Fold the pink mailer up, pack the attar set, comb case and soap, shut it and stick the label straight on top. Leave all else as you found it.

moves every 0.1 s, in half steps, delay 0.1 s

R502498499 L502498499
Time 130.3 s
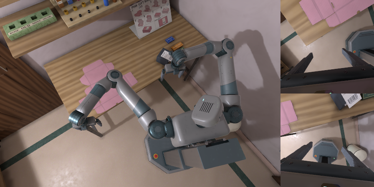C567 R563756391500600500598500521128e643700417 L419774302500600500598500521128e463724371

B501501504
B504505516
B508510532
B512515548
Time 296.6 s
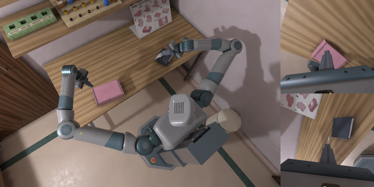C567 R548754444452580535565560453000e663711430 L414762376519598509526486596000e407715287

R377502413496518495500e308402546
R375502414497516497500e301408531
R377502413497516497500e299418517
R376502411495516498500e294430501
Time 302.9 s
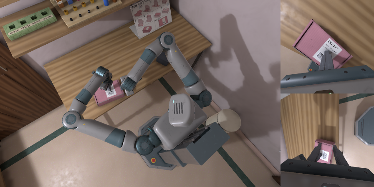C567 R479758374484593534537538415051e543682412 L444782378499600500528500596000e410718301

L503492497
R505498502499500498500 L507476490
L518478463
L531486438
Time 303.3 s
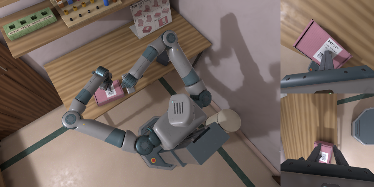C567 R481757374486594531537534414051e547681415 L444781378500600500528500596000e410717300

L531510438
R504498498 L521530460
L510530482
hold
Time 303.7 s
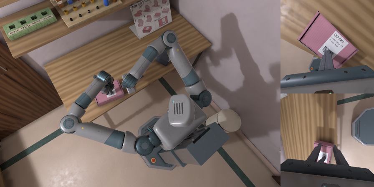C567 R481757374486594532537534414051e547681415 L448783369500600500528500596000e408718295

hold
L503508497499502498510
L501484497499502498509
L496454495499500498517e503476497
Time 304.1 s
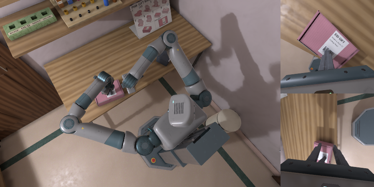C567 R481757374486594532537534414051e547681415 L448783369499600501528500596009e408718294

L474422492e503460483
L451402485500500500510e501454469
L421414477e496470453
L398432469500500500510e494480443
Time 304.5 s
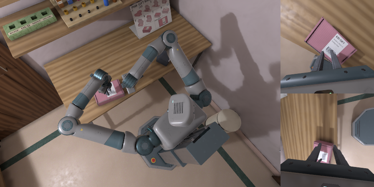C567 R481757374486594532537534414051e547681415 L443773368500600500528500596027e408714292

L384450467e492494444
L377460466498500501509e492500444
L376462464e494502452
L380466464499500503505e495502456
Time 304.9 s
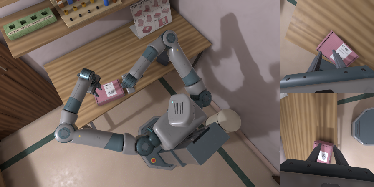C567 R481757374486594532537534414051e547681415 L425765363501600500528500596046e407711283

L396470468e498498466
L416476475
L444484484
hold
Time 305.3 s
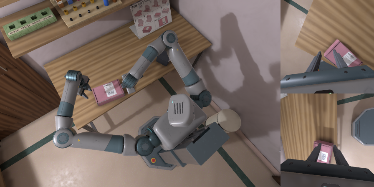C567 R481757374486594532537534414051e547681415 L409761359500600500528500596051e406711276

L489494496
hold
L501496497500500500500
hold
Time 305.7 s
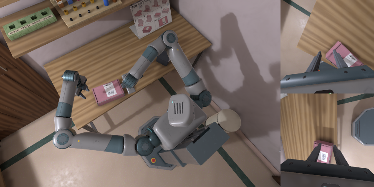C567 R481757374486594532537534414051e547681415 L407760358500600500528500596051e406711275

hold
hold
hold
hold
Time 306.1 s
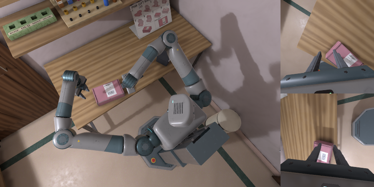C567 R481757374486594532537534414051e547681415 L407760358500600500528500596051e406711275

hold
hold
hold
hold
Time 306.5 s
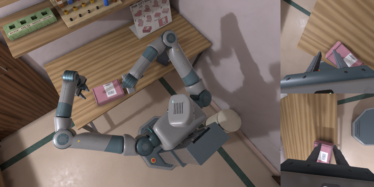C567 R481757374486594532537534414051e547681415 L407760358500600500528500596051e406711275

hold
hold
hold
hold
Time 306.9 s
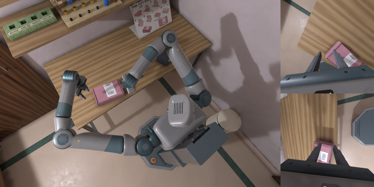C567 R481757374486594532537534414051e547681415 L407760358500600500528500596051e406711275

done
